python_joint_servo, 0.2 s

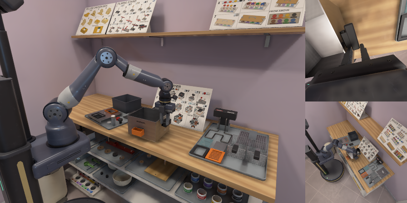R joints 43 50 62 0 68 -47, 470 -382 120, 0 0 -100, 8 -100 0, 26. Torso joints 505. Base. Camera -357 -882 563, 78 55 -31, 58 -82 0
arm.servo_j([0.749, 0.870, 1.085, -0.001, 1.185, -0.824])
arm.gripper.move(0.026)
torso.move(0.505)
base.move(0.000, 0.000, 0.000)

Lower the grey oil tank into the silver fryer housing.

arm.servo_j([0.749, 0.832, 1.058, -0.001, 1.249, -0.824])
